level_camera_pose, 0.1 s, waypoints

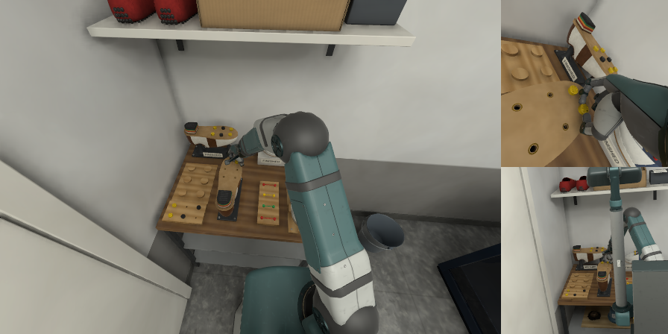R -63 687 601, 0 100 0, -37 0 93, 2, tips 7 34 106, 28 57 107, 6 45 69. Base. Head 5 50. Camera 813, 0 77 64, 100 0 0
R484672400500600500463500593002t500500500i500500500m500500500 B500500500 E500500

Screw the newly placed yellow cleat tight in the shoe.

R484672400500600500462500592000t508508498i495492496 E505500
